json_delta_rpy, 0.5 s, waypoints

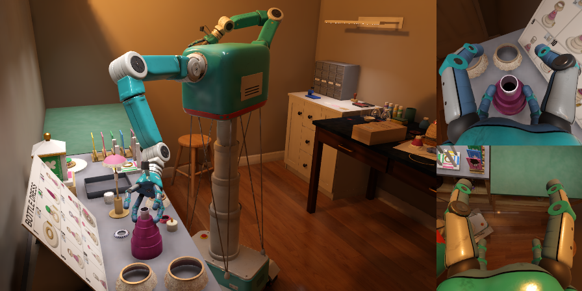R 309 -188 464, 49 48 -73, 35 -87 -34, 126, tips 0 -73 123, 72 0 123, 0 72 123, -72 0 123. L -224 777 133, -45 74 -49, 43 67 61, 84, tips 0 56 123, 56 0 123, 0 -42 124, -42 0 124. Base. Camera -896 1397 664, 53 -78 -34, -83 -56 1

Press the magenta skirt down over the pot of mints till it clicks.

{"right": {"position": {"x": 0.2, "y": 0.0, "z": 0.0}}, "left": {"position": {"x": 0.0, "y": 0.1, "z": 0.1}, "grip": 0.51, "thumb": {"thumb_x": 0.0, "thumb_y": -0.5, "thumb_z": 0.2}, "index": {"index_x": 0.1, "index_y": 0.0, "index_z": -0.1}, "middle": {"middle_x": 0.0, "middle_y": 14.9, "middle_z": -1.7}, "ring": {"ring_x": 12.2, "ring_y": 0.0, "ring_z": 0.6}}}
